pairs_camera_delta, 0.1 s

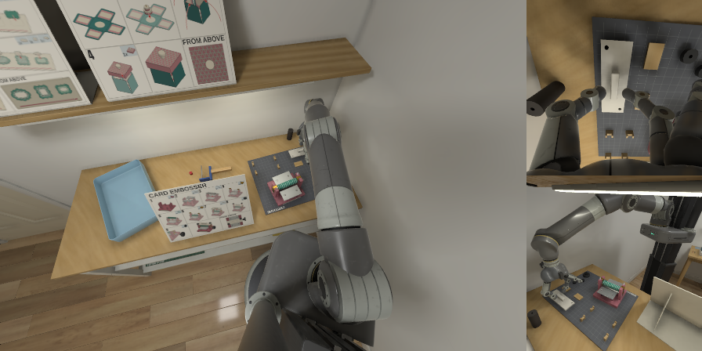R 243 -178 1138, 0 51 86, 32 82 -48, 27, tips 0 -27 176, 30 125 157, 0 24 178, -30 124 158. Base. Head 20 61. Camera 978, 0 -49 -87

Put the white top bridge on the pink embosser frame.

position x=+1 y=+3 z=+4 rotation rx=+0.5 ry=+0.4 rz=-0.2 grip=-7 thumb thumb_x=+0 thumb_y=+5 thumb_z=-1 index index_x=+0 index_y=-2 index_z=+2 middle middle_x=+0 middle_y=-6 middle_z=-1 ring ring_x=+0 ring_y=-1 ring_z=+1 | base forward=+0 left=+0 turn_left=+0.0
